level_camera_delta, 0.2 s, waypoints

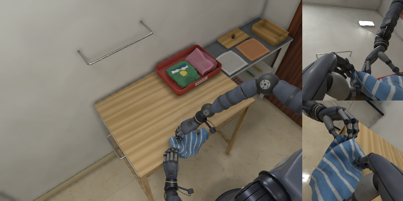R 109 1259 638, 0 100 0, -96 0 -29, 96, tips 15 -12 123, 21 104 125, 4 106 126, -13 107 122, -28 104 102. L 35 1247 539, 20 18 96, 13 97 -20, 27, tips 15 -25 124, 21 -68 125, 4 -68 125, -12 -69 122, -28 -70 109. Base. Camera 2099, -7 81 58, 100 8 0

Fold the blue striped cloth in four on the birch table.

R500503500t500500500i500501500m500500500r500500500l500499500 L501500500500500500501t500500500i500500500m500501500r500500500l500500500 B500500500
